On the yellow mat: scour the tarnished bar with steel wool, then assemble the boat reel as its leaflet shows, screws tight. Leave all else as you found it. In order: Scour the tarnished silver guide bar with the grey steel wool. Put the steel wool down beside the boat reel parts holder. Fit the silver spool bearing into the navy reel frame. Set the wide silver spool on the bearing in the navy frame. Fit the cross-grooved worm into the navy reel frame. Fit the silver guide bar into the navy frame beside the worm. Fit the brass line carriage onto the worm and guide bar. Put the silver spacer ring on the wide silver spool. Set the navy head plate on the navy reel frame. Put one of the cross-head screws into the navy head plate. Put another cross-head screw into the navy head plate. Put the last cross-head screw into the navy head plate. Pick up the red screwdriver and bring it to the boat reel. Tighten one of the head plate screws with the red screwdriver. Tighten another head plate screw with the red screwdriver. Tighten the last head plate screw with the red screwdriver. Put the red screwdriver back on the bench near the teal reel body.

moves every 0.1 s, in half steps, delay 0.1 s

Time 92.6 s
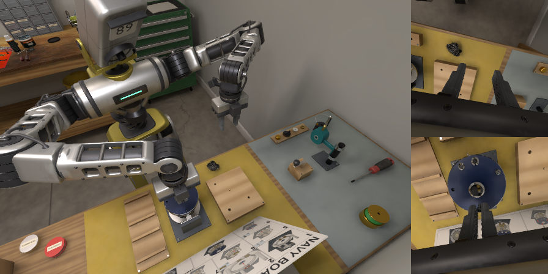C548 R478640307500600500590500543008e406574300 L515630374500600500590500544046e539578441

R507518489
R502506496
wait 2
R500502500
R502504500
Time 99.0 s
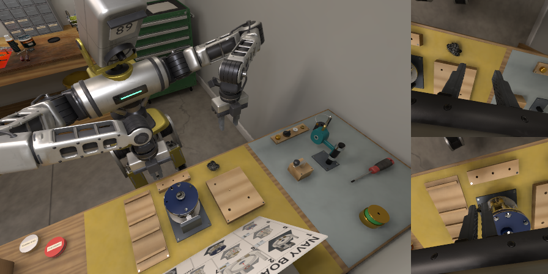C548 R456640328501600500590500543008e392569298 L515630374500600500590500544046e539578441

R531510427
R524520444
R515522467e510508499
R507516487
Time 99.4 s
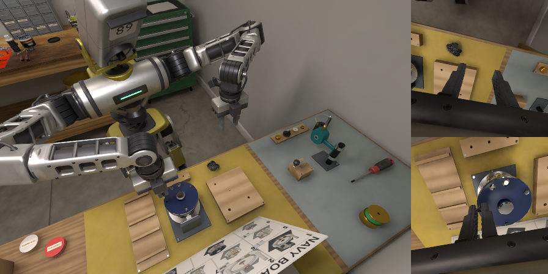C548 R462641313500600500590500543008e393573297 L515630374500600500590500544046e539578441

hold
hold
hold
R500502500
R500504500
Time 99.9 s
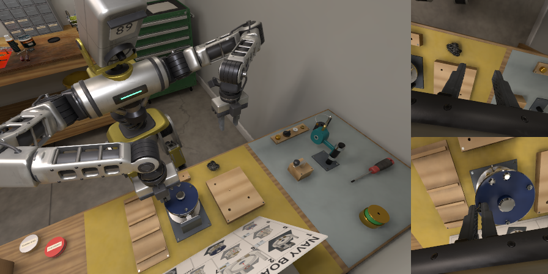C548 R463643311500600500590500543008e394573297 L515630374500600500590500544046e539578441

R500510500500500498500
R500514502
R500516500
R500514500
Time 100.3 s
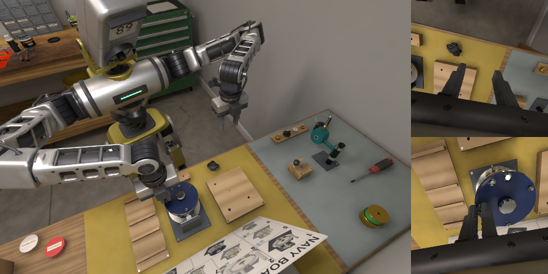C548 R463645312501600500590499543008e394574297 L515630374500600500590500544046e539578441

R500512500
R500510500
hold
hold
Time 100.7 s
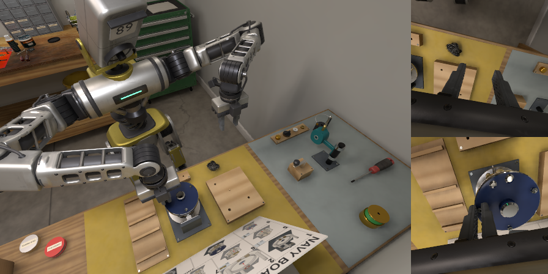C548 R463648312501600500590499543008e394576296 L515630374500600500590500544046e539578441

R498502500500500500510 L491498505500496500500
R498500500 L481496510500492500500
R500488500 L468496517500484500500
R498474500500502500503 L460498522500480500500
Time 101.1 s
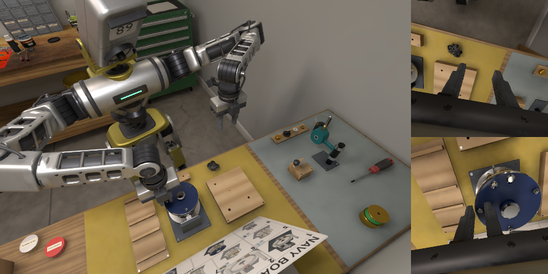C548 R463648311501600500590499543018e394576296 L513630375500600500589500546046e539578442

R485462492500514500500 L464498520500482500500
R463456484500530500506 L475498514500488500500
R436458474500552500500 L487500507500494500500
R415466469500568502507
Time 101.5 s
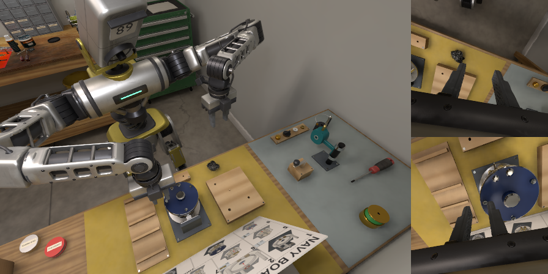C548 R460641310502600500594499533027e389572296 L506629379500600500582499557046e539577443

R402472472502576502500e399480508
R398472478502578500507 Le498492504
R396474492500578500500
R399476508500578502506
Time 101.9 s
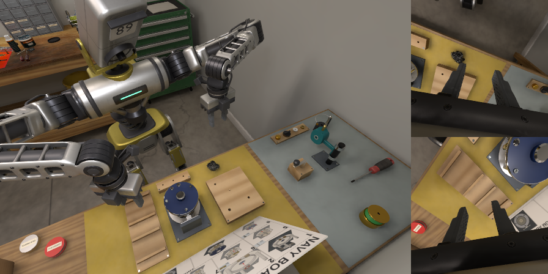C548 R440634304501600500598499481041e368569298 L506629379500600500582500558046e539577443

R404482531502578502500
R417486546502574502503 L500500500
R439492548502560502500e445504525
R462496540500542502500
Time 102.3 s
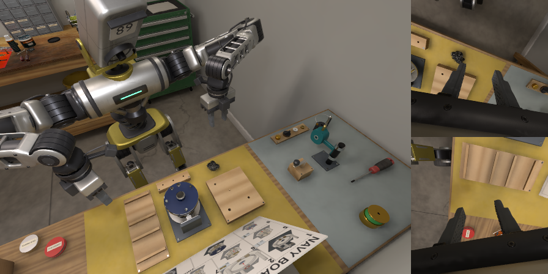C548 R420630309501600500572499431050e348571303 L506629379500600500582500558046e538576443

R484498522500522502500
hold
R500500500
hold
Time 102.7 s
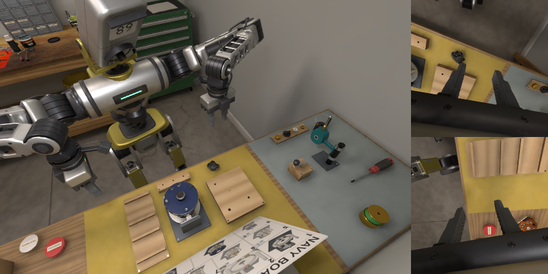C548 R415629315500600500557500418050e343571306 L506629379500600500582500558046e538576443

L500498500
R500490500e500490500 L500490500e500492502
R500474500e500474500 L500474500e500476502
R500458500e500460500 L500458500e500464502
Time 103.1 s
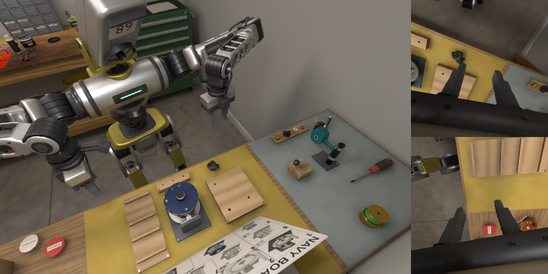C548 R415628315500600500557500418050e343570306 L506628379500600500582500558046e538576443

R500450500e500456502 L500448500e500458502
R500454500e500460500 L500454500e500460502
R500460500e500462500 L500462500e500462500
R500468500e500464498 L500468500e502464500
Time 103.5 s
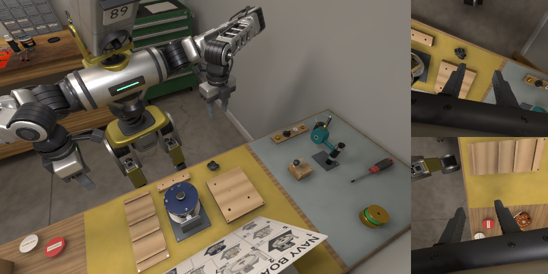C548 R415618315500600500558500418050e343562306 L506618379500600500582500558046e538567443

R500480500e500470498 L500480500e502470500
hold
hold
hold
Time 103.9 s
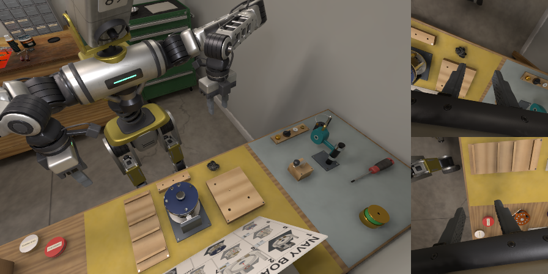C548 R415614315500600500557500418050e344556306 L506614379500600500582499558046e539561443

hold
hold
B500500502
B500500508
B500500517
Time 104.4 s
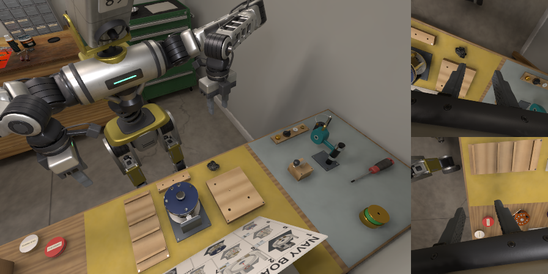C548 R415614315500600500558500418050e344556305 L506614379500600500582500558046e538562443

B500500526
B500500534
R502500500 B500500541
L500500502 B500500548
